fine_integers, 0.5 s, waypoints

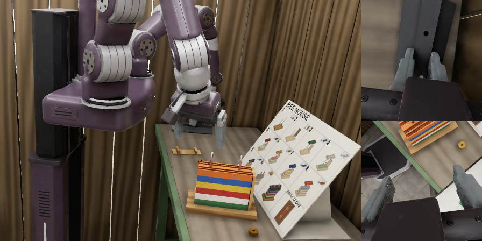R 318 -313 263, 16 43 -89, 94 -33 1, 94. L 277 470 39, -31 -3 -95, -10 100 0, 25. Base. Camera 321 -1108 555, -6 95 -31, 99 9 9
31828,-31327,26266,-22949,-16333,-5675,9400,27662,46971,3914,1344,-28217,256,2541,0,0,0

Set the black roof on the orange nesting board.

31824,-31271,26283,-22942,-16327,-5687,9400,27905,46269,8787,665,-28322,444,0,21,2,1
